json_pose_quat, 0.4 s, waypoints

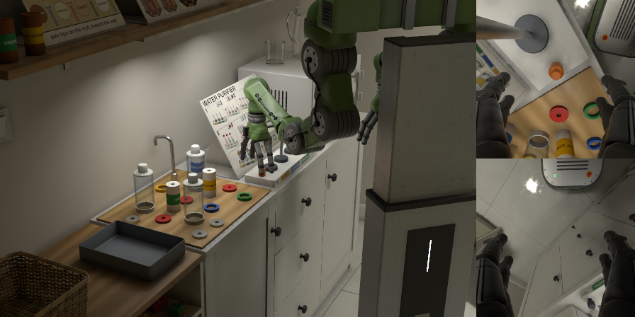R 366 -130 971, 0 0 -100, 0 100 0, 126, tips 18 -74 147, 18 74 147, -18 74 147, -18 -74 147. L 479 271 881, 0 0 -100, -99 -17 0, 125, tips 18 70 147, 18 -70 147, -18 -70 147, -18 70 147. Base. Camera -1525 891 1749, 89 -25 -38, -27 -96 -1
{"right": {"position": [0.366, -0.130, 0.971], "rotation": [0.001, 0.000, -1.000, 0.000], "gripper": 0.126, "thumb": [0.018, -0.074, 0.147], "index": [0.018, 0.074, 0.147], "middle": [-0.018, 0.074, 0.147], "ring": [-0.018, -0.074, 0.147]}, "left": {"position": [0.479, 0.271, 0.881], "rotation": [0.001, -0.763, 0.646, -0.001], "gripper": 0.125, "thumb": [0.018, 0.070, 0.147], "index": [0.018, -0.070, 0.147], "middle": [-0.018, -0.070, 0.147], "ring": [-0.018, 0.070, 0.147]}, "base": [0.000, 0.000, 0.000]}

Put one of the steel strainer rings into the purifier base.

{"left": {"position": [0.473, 0.283, 0.886], "rotation": [0.000, -0.759, 0.651, 0.000], "gripper": 0.095, "thumb": [0.018, 0.056, 0.147], "index": [0.018, -0.052, 0.147], "middle": [-0.018, -0.051, 0.147], "ring": [-0.018, 0.051, 0.147]}}
